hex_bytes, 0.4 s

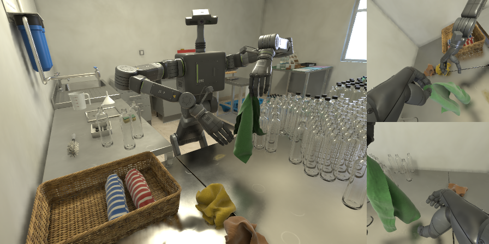R 168 382 773, 55 79 29, 41 6 -91, 63, tips 15 8 124, 21 85 125, 4 85 125, -13 86 122, -27 88 109. L 294 213 814, 0 100 0, 53 0 85, 0, tips 16 -49 120, 22 -60 126, 4 -57 124, -13 -54 122, -28 -55 109. Base. Camera 604, -2 38 93, 100 4 0

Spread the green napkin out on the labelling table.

8008008008008008005968008008008008008008008008008008008008008008007E67FD7E97F77FEA56FFF800800800800800800800800800800800800800800800800800800
